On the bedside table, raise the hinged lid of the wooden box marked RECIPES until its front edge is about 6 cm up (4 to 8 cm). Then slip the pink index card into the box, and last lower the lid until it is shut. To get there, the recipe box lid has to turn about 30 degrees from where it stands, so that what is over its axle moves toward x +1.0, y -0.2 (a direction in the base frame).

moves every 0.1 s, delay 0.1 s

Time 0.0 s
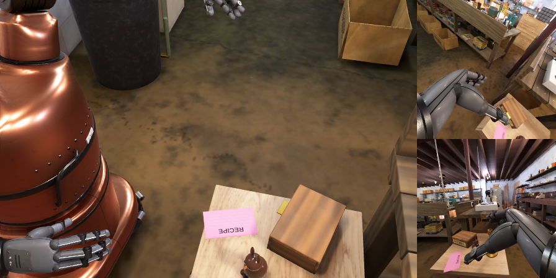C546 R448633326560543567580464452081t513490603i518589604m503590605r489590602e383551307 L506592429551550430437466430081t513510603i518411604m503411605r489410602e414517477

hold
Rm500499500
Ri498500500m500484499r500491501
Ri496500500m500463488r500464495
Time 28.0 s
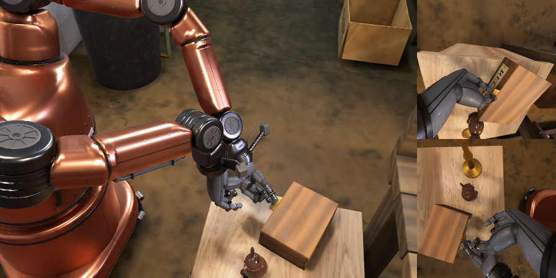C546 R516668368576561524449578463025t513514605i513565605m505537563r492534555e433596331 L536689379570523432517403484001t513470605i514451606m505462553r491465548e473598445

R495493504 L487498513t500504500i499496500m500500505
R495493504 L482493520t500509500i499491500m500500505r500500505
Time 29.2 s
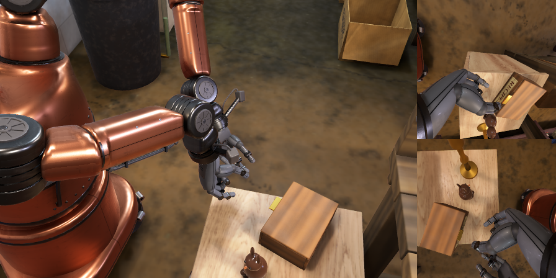C546 R512662371576561523449578463026t513513605i513566605m505537563r492534555e431591329 L522679398570523432517403484025t512487604i512434605m505463562r491466555e472588473

hold
hold
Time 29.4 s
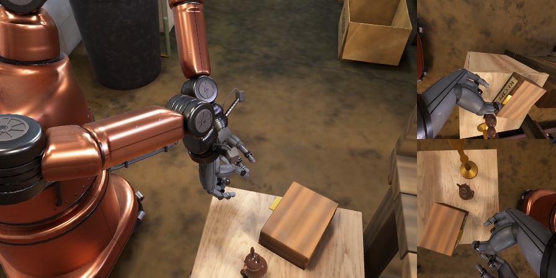C546 R512662371576561523449578463026t513513605i513566605m505537563r492534555e431591329 L522679398570523432517403484025t512487604i512434605m505463562r491466555e472588473

hold
hold
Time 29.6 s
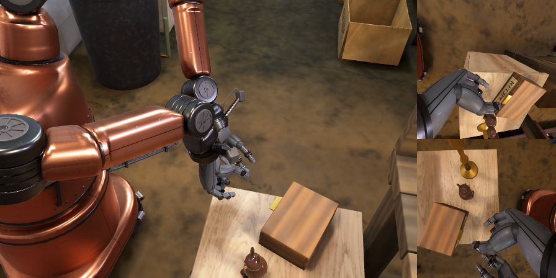C546 R512662371576561523449578463026t513513605i513566605m505537563r492534555e431591329 L522679398570523432517403484025t512487604i512434605m505463562r491466555e472588473

hold
hold
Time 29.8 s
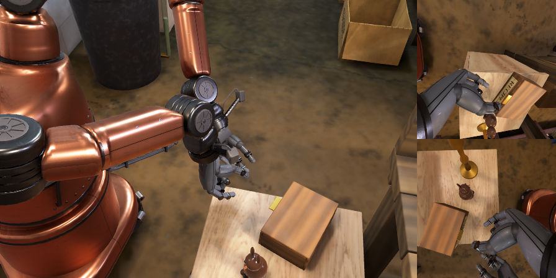C546 R512662371576561523449578463026t513513605i513566605m505537563r492534555e431591329 L522679398570523432517403484025t512487604i512434605m505463562r491466555e472588473

done
